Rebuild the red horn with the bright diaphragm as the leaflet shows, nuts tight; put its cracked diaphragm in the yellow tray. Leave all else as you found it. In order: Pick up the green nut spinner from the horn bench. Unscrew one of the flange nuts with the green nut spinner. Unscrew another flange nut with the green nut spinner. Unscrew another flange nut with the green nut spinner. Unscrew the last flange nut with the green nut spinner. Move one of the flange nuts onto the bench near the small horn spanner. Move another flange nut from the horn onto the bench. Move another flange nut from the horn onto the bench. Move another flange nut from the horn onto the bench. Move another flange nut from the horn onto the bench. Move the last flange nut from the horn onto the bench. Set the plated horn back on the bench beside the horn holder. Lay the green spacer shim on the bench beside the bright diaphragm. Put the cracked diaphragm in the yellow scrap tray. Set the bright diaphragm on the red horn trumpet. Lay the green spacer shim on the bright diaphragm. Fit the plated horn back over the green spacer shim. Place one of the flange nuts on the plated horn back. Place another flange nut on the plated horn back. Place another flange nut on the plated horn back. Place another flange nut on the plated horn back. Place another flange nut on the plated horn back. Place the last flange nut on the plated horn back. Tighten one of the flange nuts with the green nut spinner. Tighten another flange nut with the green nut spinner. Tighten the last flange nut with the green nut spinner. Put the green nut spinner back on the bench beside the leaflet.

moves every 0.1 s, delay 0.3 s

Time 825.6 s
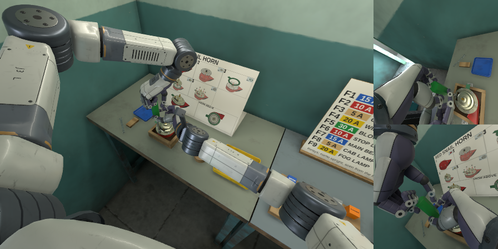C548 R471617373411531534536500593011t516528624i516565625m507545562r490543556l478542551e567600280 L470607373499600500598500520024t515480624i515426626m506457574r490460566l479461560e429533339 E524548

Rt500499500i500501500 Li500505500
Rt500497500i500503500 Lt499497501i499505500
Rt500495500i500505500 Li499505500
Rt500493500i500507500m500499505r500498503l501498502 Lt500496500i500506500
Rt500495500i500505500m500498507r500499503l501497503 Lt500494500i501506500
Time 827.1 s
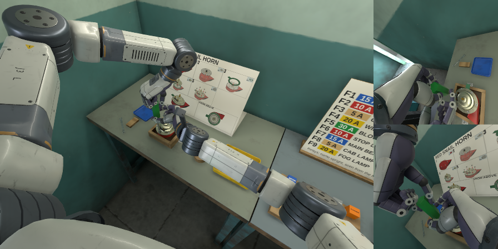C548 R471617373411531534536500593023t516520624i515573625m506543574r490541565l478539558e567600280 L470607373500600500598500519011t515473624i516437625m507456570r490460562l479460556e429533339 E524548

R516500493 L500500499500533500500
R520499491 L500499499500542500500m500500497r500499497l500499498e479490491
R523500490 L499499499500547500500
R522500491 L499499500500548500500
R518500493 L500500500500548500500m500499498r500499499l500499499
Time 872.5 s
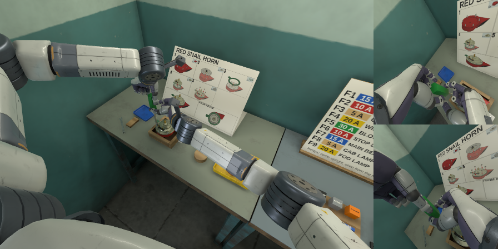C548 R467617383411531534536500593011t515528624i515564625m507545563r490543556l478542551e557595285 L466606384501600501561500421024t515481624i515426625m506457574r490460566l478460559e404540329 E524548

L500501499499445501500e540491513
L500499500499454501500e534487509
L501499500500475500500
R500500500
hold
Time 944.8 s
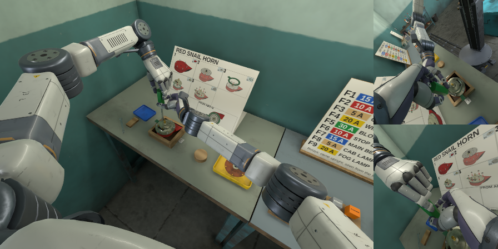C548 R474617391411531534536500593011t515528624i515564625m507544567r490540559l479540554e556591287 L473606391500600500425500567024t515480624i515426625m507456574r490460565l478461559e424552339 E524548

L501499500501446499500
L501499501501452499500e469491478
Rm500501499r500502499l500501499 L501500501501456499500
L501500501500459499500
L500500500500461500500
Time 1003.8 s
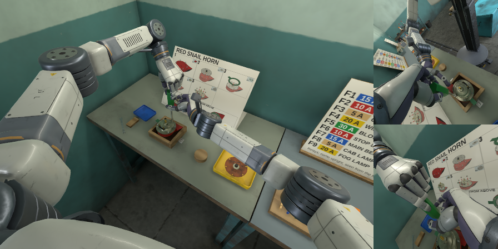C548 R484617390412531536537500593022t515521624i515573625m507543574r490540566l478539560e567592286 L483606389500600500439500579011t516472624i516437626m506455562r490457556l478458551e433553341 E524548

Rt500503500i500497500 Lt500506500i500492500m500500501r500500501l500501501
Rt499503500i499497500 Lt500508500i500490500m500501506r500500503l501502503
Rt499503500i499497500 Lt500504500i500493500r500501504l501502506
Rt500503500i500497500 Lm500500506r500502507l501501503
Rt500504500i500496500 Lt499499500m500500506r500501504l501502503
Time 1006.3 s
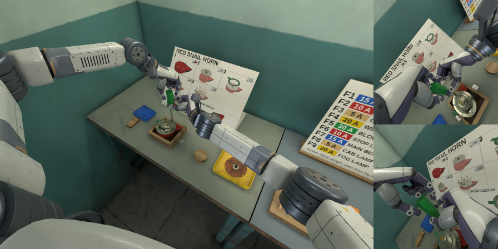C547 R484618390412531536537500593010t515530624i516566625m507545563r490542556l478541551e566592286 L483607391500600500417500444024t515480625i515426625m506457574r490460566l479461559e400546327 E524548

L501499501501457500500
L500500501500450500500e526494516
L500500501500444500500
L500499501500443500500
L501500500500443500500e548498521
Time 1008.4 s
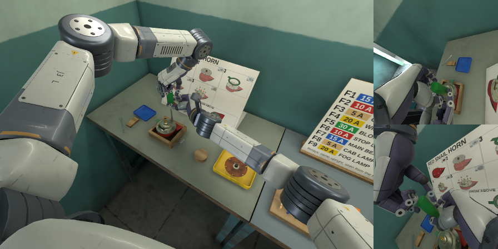C548 R484617390412531536538500593011t516530624i516566625m507545562r490543556l478541551e567592286 L483606391500600500599500517024t515480625i515426625m506457574r490460566l479461559e448538343 E524548

Rt500493500i500506499m500499503r500499502l500499501 Lt500495500i500504500
Rt500493500m500499506r500498503l500498505 Lt500495500i500504500
Rr500499506 Lt500495500i500504500
Rt500498500m499500506 Lt500498499i500502499
Rm499500506r500500503l501500502 Lt501493498i501507498m500500498r500500498l500500499
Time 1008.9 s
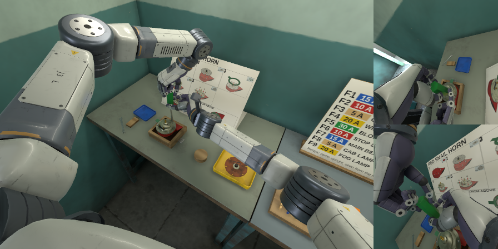C548 R484617390412531536538500593017t515525624i516570626m507545563r490541557l478541551e567592286 L483606391500600500599500517013t515473625i515432625m507457574r490460566l479461559e448538343 E524548

Rr500500502l501500502 Lt501489497i502512497m500500497r500500497l501500497
Rm500500503r500500502 Lt501488496i502512497m500500497
Rr500500502l500500502 Lt501487496m500500497r500500497l501499497
Rr500500502l500500502 Li501512497m500500497r500500497
Rr500500502 Lm500500497l501499498
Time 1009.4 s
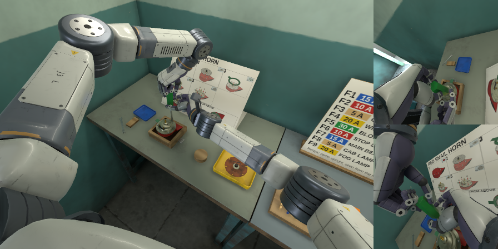C548 R484617390412531536538500593023t515520624i516573625m506544573r490540563l479539557e567592286 L483606391500600500599500517010t515471624i515434625m507456573r490460564l479461558e448538343 E524548

L500500500500505500500t501488497m500500497r500500497l500500498
L500500500500514500500
L500500500500528500500i502512497m500500497r500499497l500500498
L500500500500543500500e473485495
L499500500500553500500m500500497r500499498l500499498
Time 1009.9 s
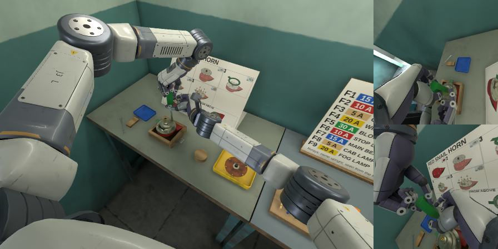C548 R484617390412531536538500593023t515520624i516574625m506544574r490540566l479539559e567592286 L483606391500600500599500512010t515470624i515434625m507456568r490460560l479460554e448538343 E524548

L499500500500557500500e457486490
L500500500500557499500
L501500500500556499500m500499499r500499499l500499499e452495485
L501500500500556500500
L501500500500557500500e454503481
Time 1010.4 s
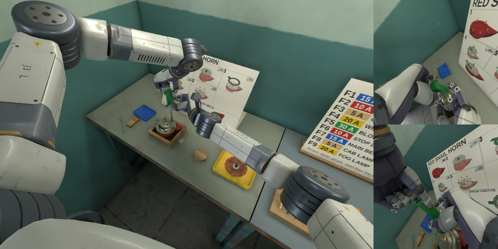C547 R484617390412531536537500593023t515520624i516574625m506544574r490540566l479539559e567592286 L483606391500600500575500434010t515470624i515434625m507456564r490459557l478459551e433532340 E524548

L500500500500555500500r499498499
R501500500 L500500501500551499500
L500500501500547499500e475506486
L500501501499541499500
L500500501499536500500
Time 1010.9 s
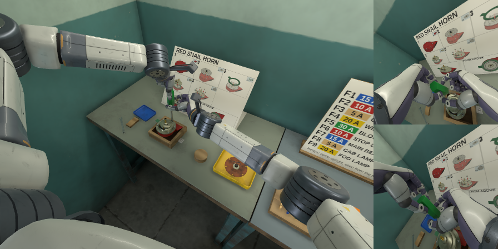C547 R484617390412531536537500593023t515520624i516574625m506544574r490540566l479539559e567592286 L483606391499600500486500401010t515470624i515434625m507455563r490457556l478458551e410532331 E524548

L500500502500534500500
L500500502500535499500e495520500
L500500501500535499500e498528503
L500501500500536500500
L500500500500540500500e511527510
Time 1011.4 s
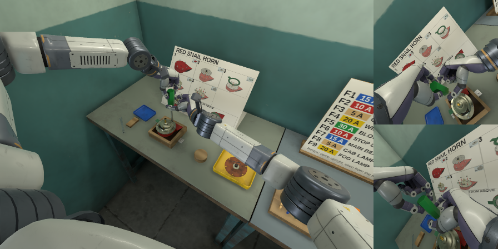C547 R484617390412531536538500593023t515520624i516574625m506544574r490540566l479539559e567592286 L483606391499600500426499433010t515470624i515434625m507455563r489457556l478458551e402536327 E524548

R501500500 L501500500500547500500
L501501500500552500500
L502500500500556500500
L501500499500557500500
L501500499500558500500e562503521
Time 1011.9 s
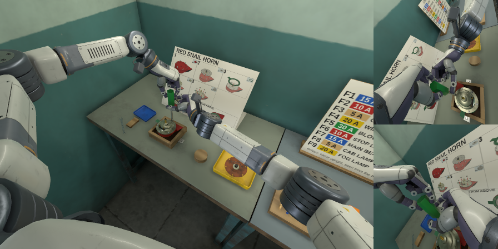C547 R484617390412531536538500593023t515520624i516574625m506544574r490540566l479539559e567592286 L484607391500600500400500498010t515470624i515434625m507455563r489457556l478458551e406549331 E524548

L501500499500547500500
L501499500500527501500
hold
hold
hold
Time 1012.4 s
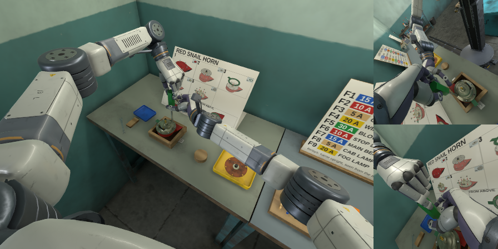C548 R484617390412531536538500593023t515520624i516574625m506544574r490540566l479539559e566592285 L484607390501600499437501577010t515470624i515434625m507455563r489457556l478458551e432553341 E524548

hold
hold
Rt500505500i500496500 Lt500493498i501507498
Lt500499500i500501500
R499500500t500505500 Lt500502500i500498500
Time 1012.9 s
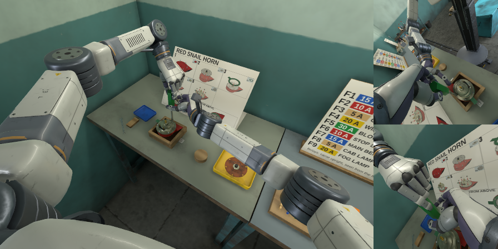C548 R484617390412531536538500593023t515520624i516574625m506544574r490540566l479539559e567592286 L484607390500600500439500579010t515470624i515434625m507455563r489457556l478458551e435553342 E524548

Rt500504500i500496500 Lt500504500i500496500
Rt499504500i499496500 Lt500509500i500492500m500501502r500501502l500501501
Rt499504500i499496500 Li500494500m500501506r500502504l500501504
Rt500504500i500496500 Li500497500m500502507r501504505l501502506
Rt500501500i500498500 Lt500502500m500501507r500501506l501500504
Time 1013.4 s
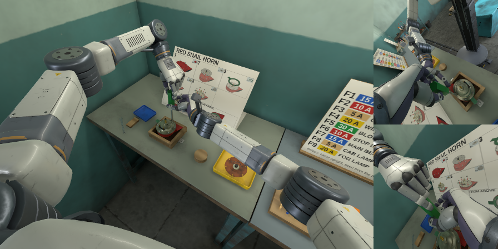C548 R484617390412531536537500593014t515527624i516569625m506544574r490540566l479539559e567592286 L484607390500600500439500579015t515474624i515431625m507455563r489457556l478458551e435553342 E524548

Rt501506498i501494498m500500499r500500499l500500499 Lm499500505r500500504l500500502
Rt501510497i502489497m500500497r500500497l501500497 Lr500499503l500500502
Rt501512496i502488496 Lm500499502r500500502
Rt501512497m500500497r500500497 Lr500500502
Ri501488497m500500497r500500497l501500498 L500500500500496500500r500500502l501500501e494496498
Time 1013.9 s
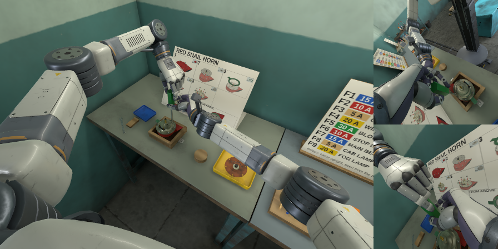C548 R484617390412531536538500593011t515529624i515566625m506544573r490540565l478539559e567592286 L484607390500600500439500579024t515480624i515426625m506457573r490459563l478460556e435553342 E524548

Rm500500497l500500498 L499500500500486500500
Rm500500497r500500497l500500498 L499500500500473500500l500500501
Rm500500497r500500497l500500498 L499500500501458500500l500501501
R498500500 L498501500501448500500e442495478
Rm500500497r500501498l500501498 L498500500501443499500
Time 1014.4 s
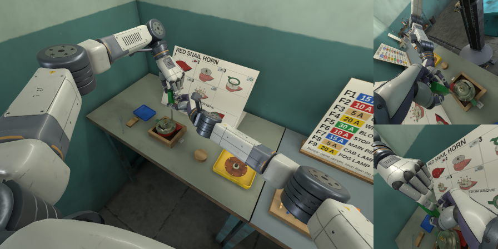C548 R484617390412531536538500593010t515530624i515566625m506544568r491540561l479539555e567591286 L484606391500600500429500570024t515480624i515426625m507456574r490459566l479460558e432551341 E524548

L500499500500446499500e455489477
Re500500499 L501499500500451499500e467486480
Rm500501498r499501499l500501499 L501499500501457499500
L500500500501460499500
L499500500500462499500e490487492
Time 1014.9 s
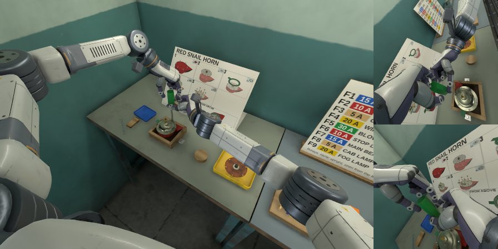C547 R484618390412531536537500593010t515530624i515566625m506544564r491541558l479540552e567592286 L484607391499600499401499488024t515480624i515426625m507456574r490459566l478461559e408550332 E524548

Rr500501499l500501499 L499500500500463500500
L500500500500462500500e501495500
L501500501500460500500
L500500502500458500500
L500499502501453500500
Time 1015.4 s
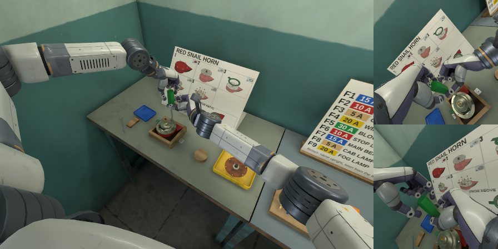C547 R484617390412531536537500593011t515530624i515565625m506545562r490542556l478542551e566592286 L483607391500600500431500428024t515480624i515426625m507456574r490459566l478461559e400543327 E524548

L500500501501447500500
L500500500500443500500
L500500500500442500500e547497523
L500500501500443501500
L500500500499443501500e550501518
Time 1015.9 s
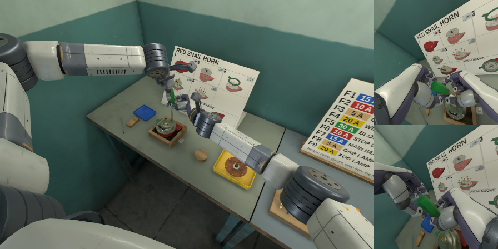C547 R484617390412531536538500593011t515530624i515565625m506545562r490542556l478542551e567591286 L483606391501600500507500400024t515480624i515426625m507456574r490459566l478461559e407542331 E524548

L500501499499442500500
L500501499499442500500e550501512
L500502498499442501500e549490507
L500499499499444501500e547486504
L501498500500462500500e531493502
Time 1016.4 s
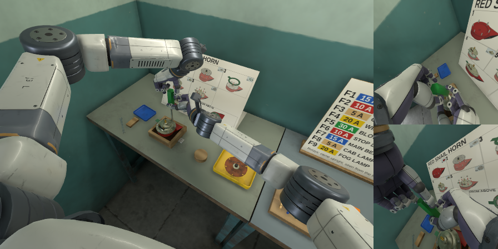C548 R484617390412531536538500593011t515530624i515565625m506545562r490542556l478542551e567591286 L483606391501600501588500453024t515480624i515426625m507456574r490459566l478461559e430542341 E524548

L500499500500483500500
hold
hold
hold
hold
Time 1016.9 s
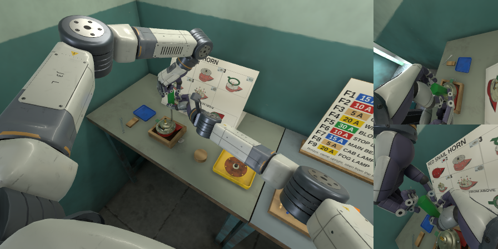C548 R484617390412531536538500593011t515530624i515565625m506545562r490542556l478542551e566592286 L483606391500600500599500517024t515480624i515426625m507456574r490459566l478461559e448539343 E524548

Rt501510497i501490497r500501500 Lt500496500i500503500
Rt500504499i500496499 Lt500495500i500505500
Rt500499500i500501500r500499500 Lt500495500i500505500
Rt500497500i500503500r500499500 Lt500496500i500505500
Rt500496500i500505500 Lt500501500i500505500
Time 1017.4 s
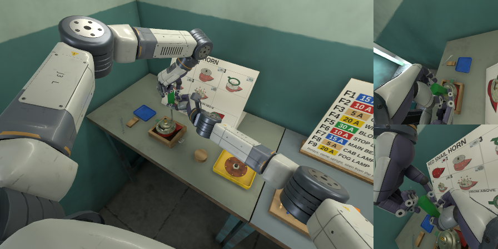C548 R484617390412531536538500593011t515529624i515566625m506545562r490543556l478542550e566591286 L483606391500600500599500517022t515479624i515428625m507456574r490459566l478461559e448539343 E524548

Rt500493500i500506500m500499504r500500503l500498503 Lt500501500i500505500
Ri500504500m500498507r500499503l500499503 Li500505500
Rm500498508r500499507l501498506 Li500505500
Rm500500506l501499503 Li501505500
Rm500501505 Lt500498500i500502500
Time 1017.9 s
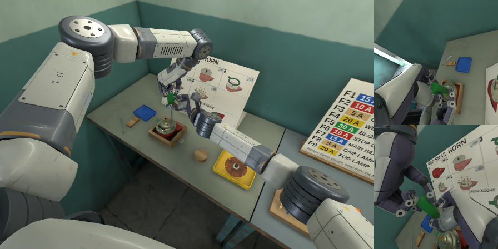C548 R484617390412531536538500593020t515523624i515572625m506544565r490542558l478541552e566591286 L483606391500600500599500517016t515476625i515435626m507456574r490459566l478461559e448539343 E524548

Rm500500502r500500502l500500502 Lt500493499i500505499
Rm500500502r500500502 Lt501487498i501509497m500500497r500500497l501499498
Lt501485496i502512495
Rr500500502l500500502 Li502513495m500500497r500500497l501499497
Lt501485496i502514495m500500497r500500497
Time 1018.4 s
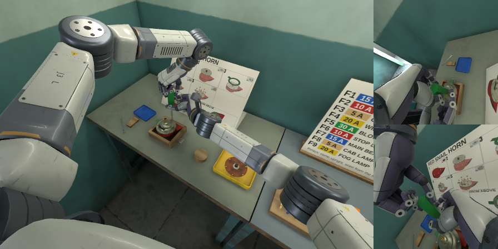C548 R484617390412531536538500593022t515521624i515573625m506543573r490541564l479539557e567591286 L483606391500600500599500517013t515476625i515438626m507456574r490459566l478461559e448539343 E524548

Lt501486497m500500497l500500498
Li502514496m500500497r500500497l500500498
L500499500500508500500
L500499501500518500500m500500497r500500497l500499498
L499500501500532500500e482487497
L499500501500544500500m500500497r500499497l500499498
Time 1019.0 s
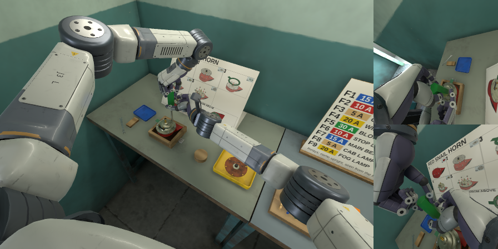C548 R484617390412531536538500593022t515520624i515573625m506543574r490541566l478539559e567591286 L483606391500600500599500516012t515475624i515439625m507456568r490459560l479460555e448539343 E524548

L500500501500550500500
L500500501500552500500m500499498l500499498e461489491
R500500500 L501500501500552500500m500499498r499499499
L501500501500553500500
L501500501500553500500e457499485
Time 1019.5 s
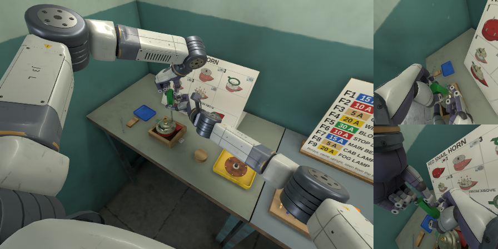C547 R484617390412531536537500593022t515520624i515573625m506543574r490541566l478539559e567591286 L483606391500600500586500450012t515475624i515439626m507456564r490459557l478459552e437534341 E524548

L501500500500552499500
L502500500499552499500
R501500500 L502500500500552500500e465507483
L501500501500548500500
L501500500500542499500
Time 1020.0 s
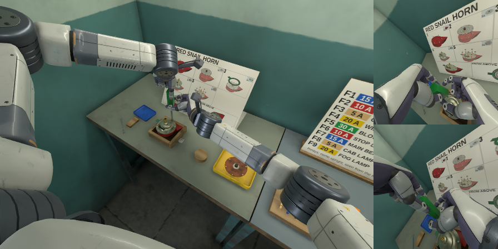C547 R484617390412531536537500593022t515520624i515573625m506543574r490541566l478539559e567591286 L483606392500600500510500401013t515474624i515439626m507455563r490458556l478458551e416532334 E524548

L501500500500538499500
L501500500500536499500
L501500501500534499500e495515499
L501500500500534500500e498524502
R500500499 L500500499500537500500e502532505
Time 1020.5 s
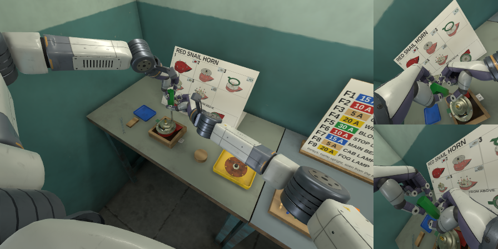C547 R484617390412531536538500593022t515520624i515573625m506543574r490541566l478539559e567592286 L484607391499600500437500422013t515474624i515439626m507455563r490458556l478458551e403536328 E524548

L500500499500541500500e508532508
L500500499500535499500
L502500499500520499500
hold
hold
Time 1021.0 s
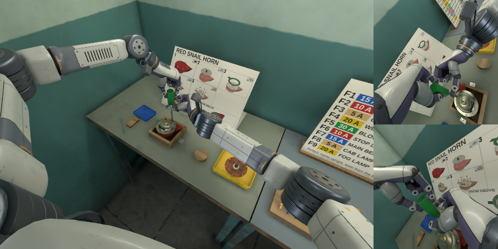C548 R484617390412531536538500593022t515520624i515573625m506543574r490541566l478539559e567592286 L485606391500600500403500476013t515474624i515439626m507455563r490458556l478458551e404547329 E524548

R500500500
hold
hold
Rt500505500i500496500 L500500500t500492499i501508498
R500500500 Lt500499500i500501500
Ri500496500 Lt500502500i500498500
